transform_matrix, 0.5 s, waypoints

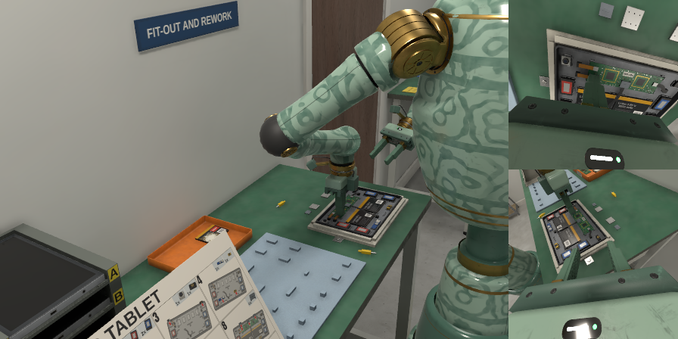R 452 27 105, -27 82 -51, 95 31 1, 50. L 306 235 35, 1 1 -100, 64 -77 0, 0. Base. Camera -778 769 717, 88 -23 -41, -28 -96 -5
right matrix: -0.164 0.949 -0.269 0.452 0.478 0.315 0.820 0.027 0.863 0.006 -0.505 0.105; gripper: 0.050
left matrix: 0.766 0.643 0.011 0.306 0.643 -0.766 0.008 0.235 0.014 0.001 -1.000 0.035; gripper: 0.000
base: 0.000 0.000 0.000

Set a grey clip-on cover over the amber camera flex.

right matrix: -0.163 0.949 -0.270 0.454 0.479 0.315 0.820 0.028 0.863 0.004 -0.506 0.105
left matrix: 0.765 0.644 0.006 0.341 0.644 -0.765 0.006 0.267 0.009 -0.001 -1.000 0.055; gripper: 0.024
